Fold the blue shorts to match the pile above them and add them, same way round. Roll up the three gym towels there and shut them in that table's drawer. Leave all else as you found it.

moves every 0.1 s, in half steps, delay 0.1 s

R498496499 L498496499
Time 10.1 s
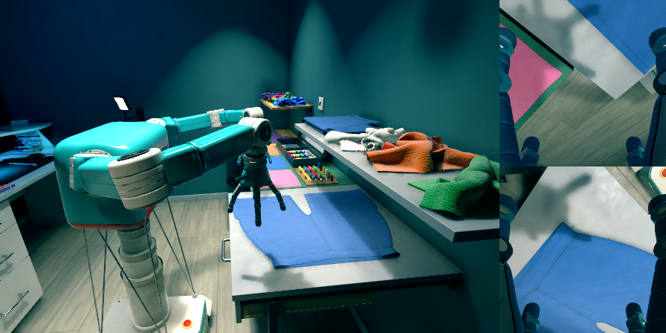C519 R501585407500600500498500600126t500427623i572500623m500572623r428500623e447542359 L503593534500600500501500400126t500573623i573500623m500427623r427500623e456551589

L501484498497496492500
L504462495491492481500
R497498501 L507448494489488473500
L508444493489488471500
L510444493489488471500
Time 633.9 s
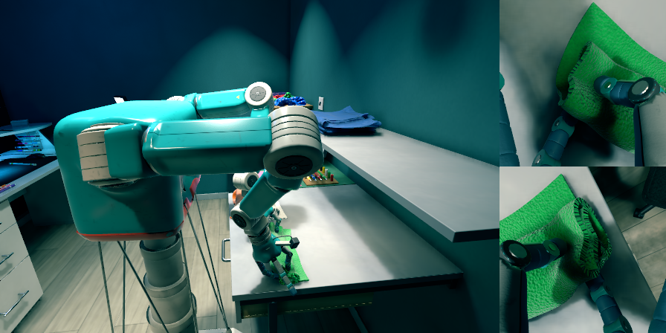C519 R515630395538593502413536468023t500473624i596500609m500509624r404500608e514526351 L513630447538593501590464475015t500521624i592500612m500493622r406500610e508520483

Rt500502500 Li496500503r505500504
Rt500507498m500485495 L496502503i496500503m500533469r505500504
Rt500520492i497500503m500473478r502500502 Lt500471481i495500503r505500504
Rt500530484i495500504m500462462r504500504 Lr506500504
Rt500532481i495500504m500464459r505500504 L499502502i497500502r506500504
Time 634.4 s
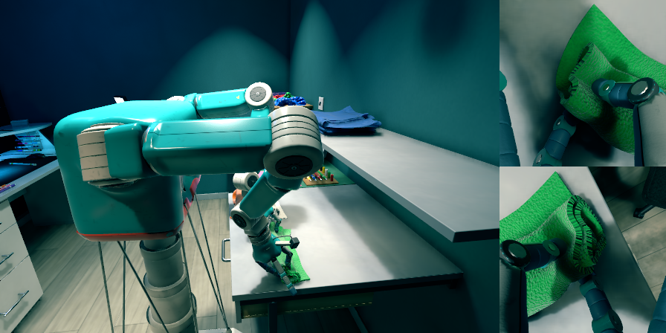C519 R516630395538593502413536468012t500474623i595500610m500498623r405500609e514526351 L514630447538593501590464475012t500519623i585500617m500495621r412500615e508520483

Rt500530482i495500504m500466462r505500504 Li495500503r506500503
R498502499i495500504r505500504 Lr506500503
Rt500529483i495500504r505500504 Li497500501r506500503
Ri494500504r506500504 L498504504i498500501r505500503
R499502497r506500504 Li498500501r505500502
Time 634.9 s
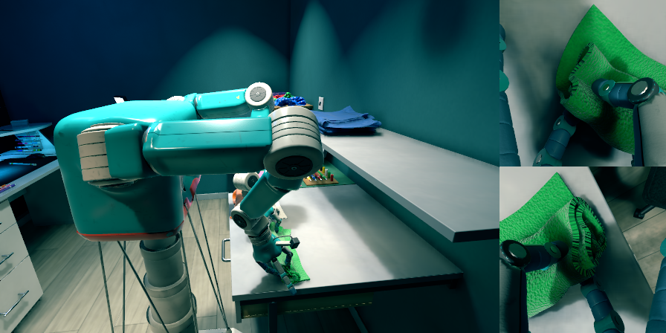C519 R516630395538593502413536468010t500475622i588500616m500498623r412500615e514526351 L514630447538593501590464475012t500519623i580500620m500495621r420500619e508520483

Rr505500503 Li497500501r504500502
Ri497500502r505500503
Ri496500502 Li498500501
Rr504500502 Li498500501
R501502498
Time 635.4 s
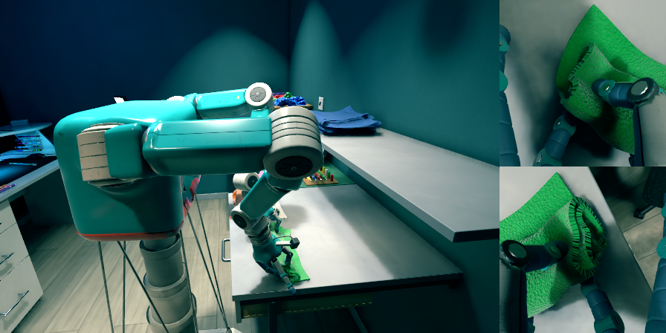C519 R516630395538593502413537468010t500475622i580500620m500498623r419500620e514526351 L514630447538592501590463475012t500519623i576500622m500495621r424500621e508520483

Ri497500501r503500501
Rr503500501
R499502497i497500501r503500501
Ri497500501
Ri498500501r502500501
hold
R501504498
hold
R499502497
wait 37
R488494497498500504500 L486494502500498504500
R478486496497502505500 L472486503501496507500
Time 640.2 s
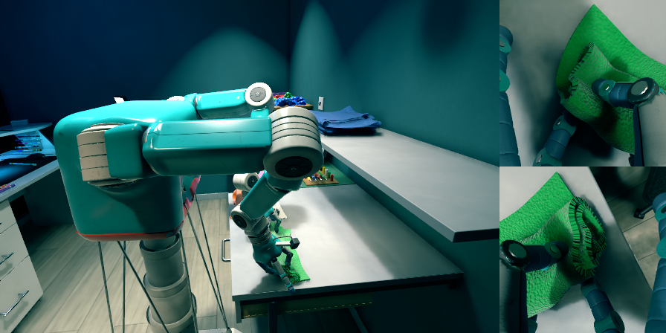C519 R516630395538593502413537468010t500475622i575500622m500498623r425500622e514526351 L514630447538592501590463475012t500519623i575500622m500495621r424500621e508520483

R471482495499502506500 L468482503501496507500
R469480496499500506500 L466482502499496506500
R463488498499500506500 L462490502499496506500e499494497
R458498500498500508500 L456498504500498509500e499500493
R454502499498500508500 L454502503500498509500e500508496
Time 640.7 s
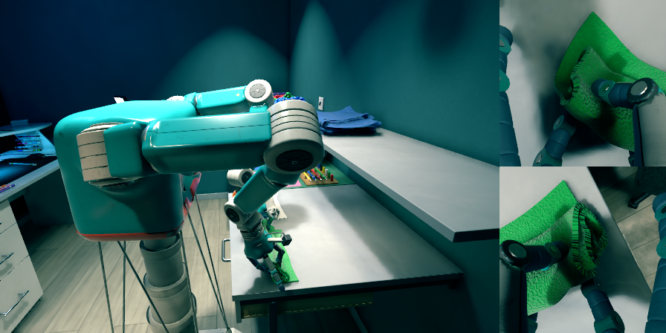C519 R508627395533594502411531468010t500475622i575500622m500498623r425500622e514524351 L505627447532595502592469477011t500519623i575500622m500495621r424500622e508517483

R457500498499500511500 L455502501499498511500e501508498
R477494498500500515500 L475494502500500515500
R496486498498500519500 L495484502500500520500
R508482497497502521500 L505482503499498522500
R510480498497502521500 L510480502499498522500
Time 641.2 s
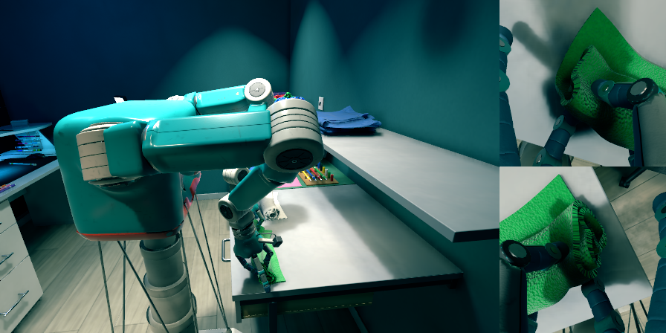C519 R500627395521598501408520468010t500476622i575500622m500499623r425500622e514522352 L497627447521598501595480476011t500519622i575500622m500494621r424500622e507516483

R514482498499500522500t500528484m500465462 L515482500500498520500m500533468
R519486498499500522500 L518484500500498520500
R521488499500500520500 L520486500499500522500
R521488499498500519500 L522488501497500521500
R522492499499500517500 L522494501499498517500
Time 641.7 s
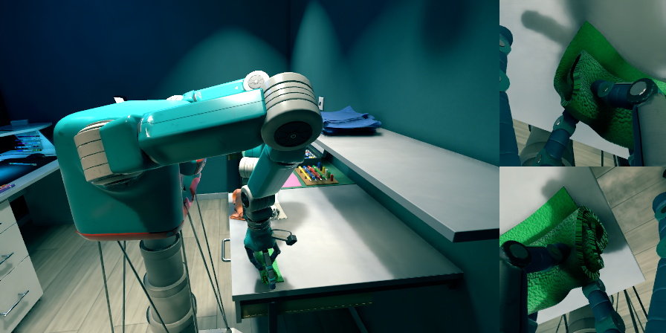C519 R504623395501600500405501468009t500477621i575500622m500500623r425500622e512513351 L501623447501600501597499477011t500518622i575500622m500494621r424500622e507510488

R522498499500500513500m500463461 L523500502500498513500
R525502498499502511500 L523502502499500511500
R525502498499500511500 L523502502499500511500
R522504499500500509500m500463460 L523504502500498509500
R523506498499500506500e503516499 L523506502499498506500
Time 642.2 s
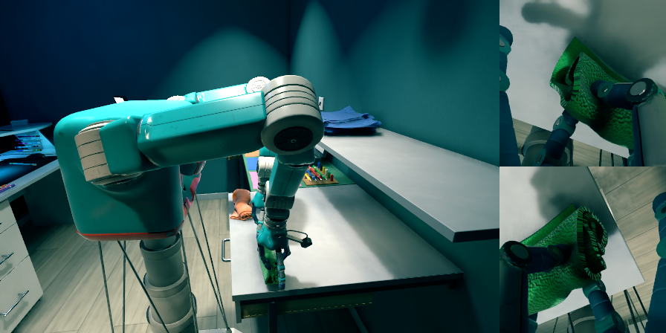C519 R510623395488599499406489468009t500478621i575500622m500501624r425500622e512515349 L507623447488599500597511477011t500518622i575500622m500493622r424500622e509516496

R523506498498500504500 L523506502499500506500
R524508500498500504500 L523508502
R529510498 L528510502501500503500
R532510497 L530510501
R521506499 L519506502
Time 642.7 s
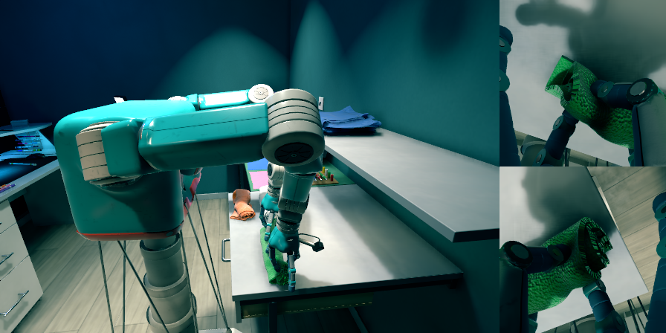C519 R516626395484599499407484468009t500478621i575500622m500501624r425500622e513520348 L514626447484599500596516477011t500518622i575500622m500493622r424500622e509523498

L507500503
hold
hold
hold
R508498497t500524487i502500499m500466465r498500499 L505498503501498498500t500475484i502500499m500531471r499500500
R513498495501500498500t500513494i509500495m500485484r491500495 L510498502t500487492i509500495m500515487r491500496
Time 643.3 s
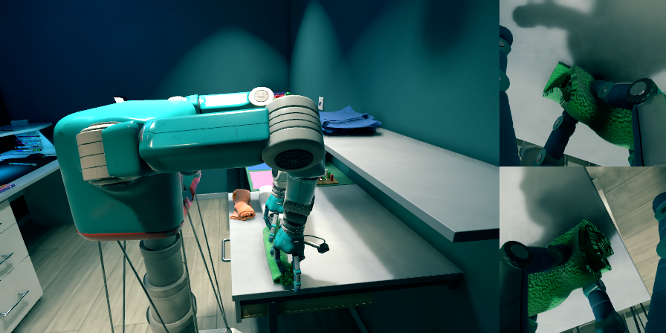C519 R519627395484599499407484468009t500478621i575500622m500501624r425500622e513521348 L516626447483599500596516477011t500518622i575500622m500493622r424500622e510525498

R513498495500502496500t500499500i515500492m500514497r485500492 L512496503499500497500t500504499i514500492m500489499r488500493
R513496495500500496500t500492502i513500492m500527499r486500492 L511496505500500496500t500512501i515500491m500478501r488500492
R515496496501500494500t500490502i511500492m500528499r489500492 L514496504501498494500t500512502i513500491m500477502r488500492
R514496498501500494500t500492502i505500496m500524499r494500495 L515496500501498494500t500509501i508500493m500480501r489500491
R513494500499500493500t500497501m500513500 L514494498501500494500t500503500m500486500r493500494
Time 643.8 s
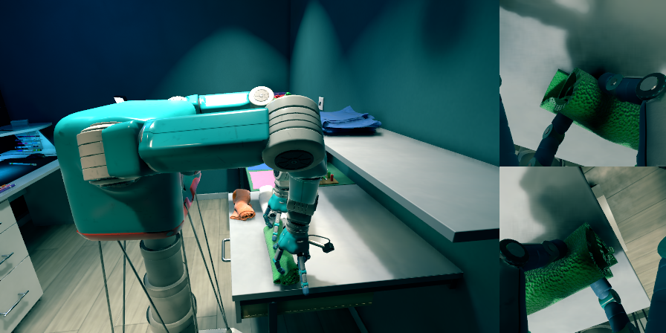C519 R523626394487599500406487468037t500472623i589500614m500522622r409500613e513521347 L520626448487599499597513478039t500528623i592500612m500476622r411500614e510524498

R514494502500500491500t500501500i504500496m500502501r498500498 L513494500500500491500t500499500i502500498m500497501e499486488
R514494502501500489500t500508498i504500497m500490499r496500497e499488506 L513492500500500491500i503500497m500503501
R512492499501500489500t500518493i501500499m500474491r498500498e499484511 L512492499501500489500m500505500
R513490501501500489500t500526487i498500501m500463481r501500500 L513492500501500487500m500504500
R511490501501500489500t500518492i495500503m500474488r504500503 L511490501501500489500
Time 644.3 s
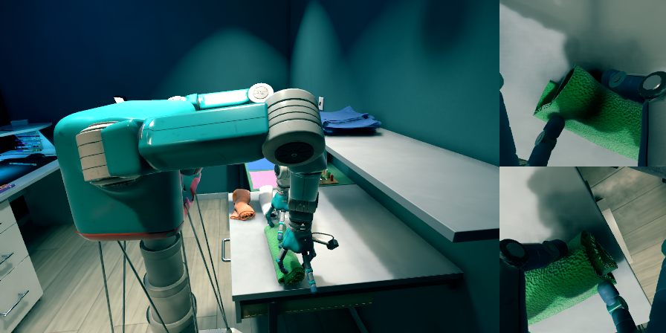C519 R527625394495600500405495468033t500477621i593500612m500524620r408500612e513518348 L524625447495600500597505478049t500530623i593500611m500468623r404500608e509521496

R507476499500500485500t500506499i495500504m500493499r504500503 L504476500500500487500
R501462498501500483500t500502501i497500502m500499502r503500502 L500462500501500483500m500501500
R498454499502500481500t500502501m500501503e490460493 L497454501502500481500
R498458499501500483500t500502500m500502502e491472482 L496458498501500483500
R500474500501500489500t500502500i499500500m500501502r497500498 L498474499501500489500
